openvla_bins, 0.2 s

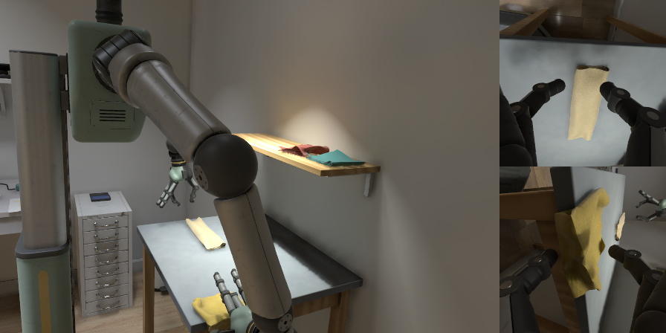R -52 366 863, -47 15 87, -11 -99 12, 60, tips 0 -39 145, 23 103 129, 0 38 147, -23 103 129. L -261 137 1430, 10 97 21, 87 -19 45, 40, tips 0 30 145, 23 -100 132, 0 -28 147, -23 -100 131. Base. Camera 560, 7 -97 -22

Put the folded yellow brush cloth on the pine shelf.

128 129 129 137 128 132 101 128 130 128 128 128 128 128 126 128 128 128 128 128 128 128 128 128 128 81 128 128 128 128 128 128 128 128 128 128 128 128 128 128 128
